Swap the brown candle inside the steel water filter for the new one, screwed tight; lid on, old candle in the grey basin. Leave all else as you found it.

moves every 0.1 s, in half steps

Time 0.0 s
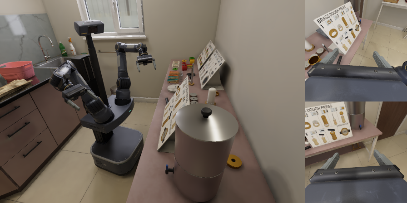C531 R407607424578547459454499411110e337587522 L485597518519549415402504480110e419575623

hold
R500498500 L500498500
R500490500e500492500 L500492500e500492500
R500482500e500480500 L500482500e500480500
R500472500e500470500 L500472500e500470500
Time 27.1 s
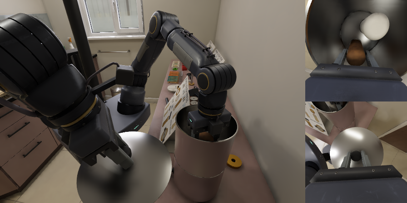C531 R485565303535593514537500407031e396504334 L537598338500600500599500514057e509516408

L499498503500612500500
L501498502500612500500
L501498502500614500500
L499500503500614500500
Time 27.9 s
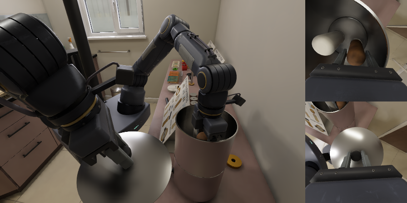C531 R485565303535593514537500407031e396504334 L537598338500600500504500400057e520520412

L499500503500588500500
L499500503498542501500
hold
L499498503500500500500
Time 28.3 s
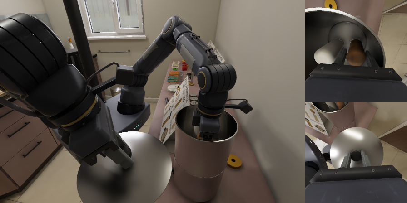C531 R485565303535593514537500407031e396504334 L537598338500600500475500403057e522522413

L499498503500500500460
L499498503500500500460
L499498503500500500460
hold
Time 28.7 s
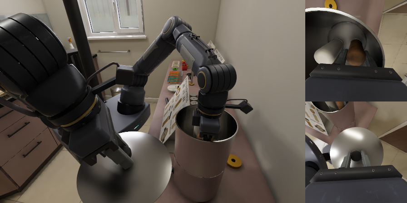C531 R485565303535593514537500407031e396504334 L537598338500600500475500403051e522522413

L499498503500500500490
L499498503500500500490
L499498503500474500490
L499498503500430500500
L499498503500398500500
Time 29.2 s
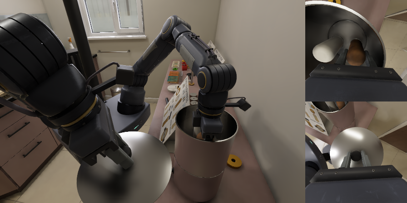C531 R485565303535593514537500407031e396504334 L537598338500600500498500400050e521521413

L499498503500388500500
L499498503500388500500
L499498503500386500500
L499498503500386500500
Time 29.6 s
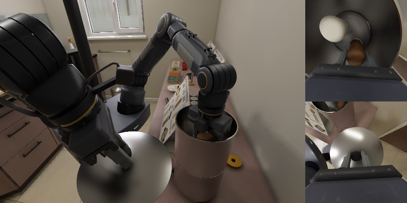C531 R485565303535593514537500407031e396504334 L537598338500600500572500431050e516518411

L499498503500386500500
L499498503500386500500
L499498503500386500500
L499498503500386500500
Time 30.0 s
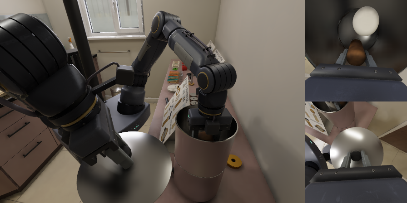C531 R485565303535593514537500407031e396504334 L537598338500600500600500508050e511516409

L499498503500388500500
L499498503500384500500
L499498503500384500500
L499498503500386500500
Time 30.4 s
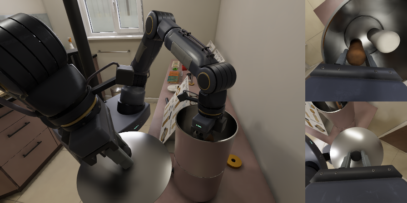C531 R485565303535593514537500407031e396504334 L537598338500600500561500579050e505515406

L499498503500388500500
L499498503500386500500
L499498503500386500500e468502478
L499498503500388500500
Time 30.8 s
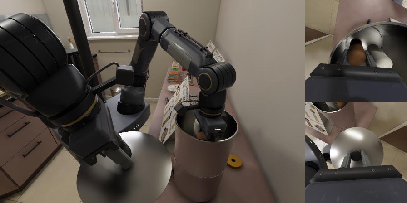C531 R485565303535593514537500407031e396505334 L537598338500600500482500598050e499514402

L499498503500388500500
L499498503500388500500
L499498503500386500500
L499498503500384500500
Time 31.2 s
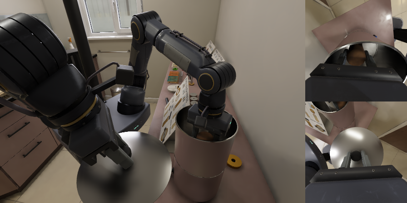C531 R484565303535593514537500407031e396505334 L537598338500600500415500553050e493515398

L499498503500388500500
L499498503500412500500
L499498503500456500500
hold
